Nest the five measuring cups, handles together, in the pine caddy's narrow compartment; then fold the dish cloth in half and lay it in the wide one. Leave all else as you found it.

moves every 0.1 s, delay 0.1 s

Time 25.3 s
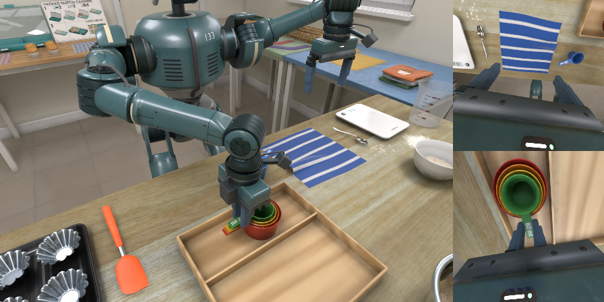C536 R507616342500600500556500417025e438554370 L568575423500600501410500457110e589532493

hold
R500499500
R500492500
R501484502500503500509
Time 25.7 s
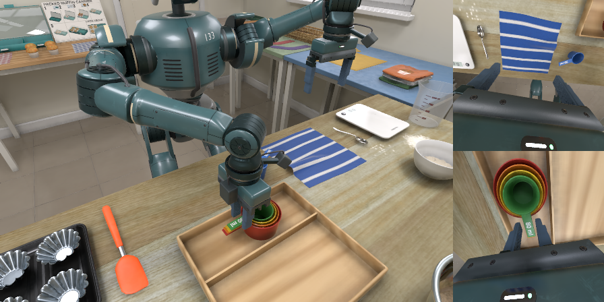C536 R507615342500600500556500417029e438553371 L568575423500600501410500457110e589532493

R504481512500515500500
R508483522500527499500e499484502
R510490530499536499500
R511498534500542500500
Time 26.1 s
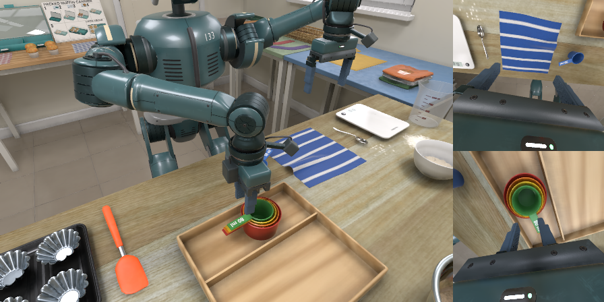C536 R510608351500600499523499403038e437547371 L568575423500600501410500457110e589532493

R512502535500543500500
R512502535500543500500
R512502535500544500500
R512502535500544500500
